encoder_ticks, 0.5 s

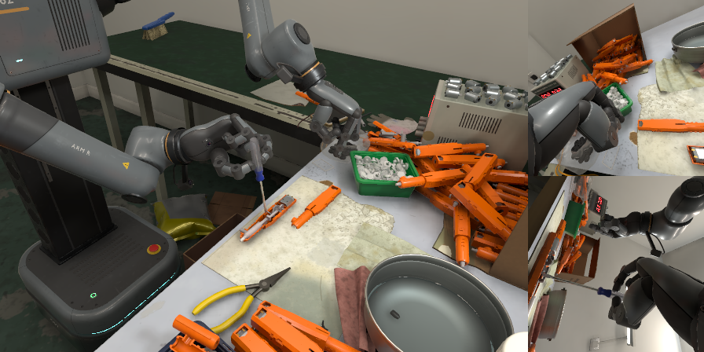R joints 85 38 -118 89 -40 -74 82, 680 1 883, 97 -24 -3, 22 86 46, 1, tips 17 33 107, 25 56 108, 6 45 63, -14 43 57. L joints 96 58 -113 93 55 -46 107, 726 199 830, 13 -15 -98, -90 -43 -6, 0, tips 24 -44 81, 24 -48 124, 6 -44 75, -13 -40 67. Torso joints 519. Camera 956 -388 1192, -46 67 -57, 82 58 2
3018,2481,705,3064,1592,1211,2981,1,17,33,107,25,56,108,6,45,63,-14,43,57,3135,2711,766,3105,2673,1530,3265,0,24,-44,81,24,-48,124,6,-44,75,-13,-40,67,519

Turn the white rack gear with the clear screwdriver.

3016,2476,707,3061,1593,1211,2979,0,18,39,105,24,50,105,6,45,63,-13,43,56,3135,2711,766,3105,2673,1530,3265,0,24,-44,80,23,-47,124,6,-44,75,-13,-41,66,519
